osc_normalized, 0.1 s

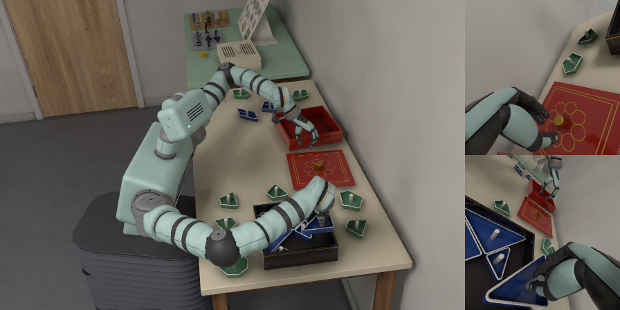R 618 -127 938, 0 1 -100, 25 97 1, 5, tips 13 31 104, 18 48 105, 3 48 105. L 557 287 925, 0 0 -100, -98 18 0, 22, tips 13 -22 105, 17 -56 105, 3 -56 106. Base. Camera 596 -1201 1924, -17 80 -57, 98 16 -7

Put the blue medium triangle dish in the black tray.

[0.000, -0.010, -0.028, -0.002, -0.007, 0.007, 1.00, 0.000, 0.000, 0.000, 0.000, 0.000, 0.000, 0.000, 0.000, 0.000, 0.000, 0.000, 0.000, 0.000, 0.000, 0.000, 0.45, 0.000, 0.000, 0.000, 0.000, 0.000, 0.000, 0.000, 0.000, 0.000, 0.000, 0.000, 0.000]
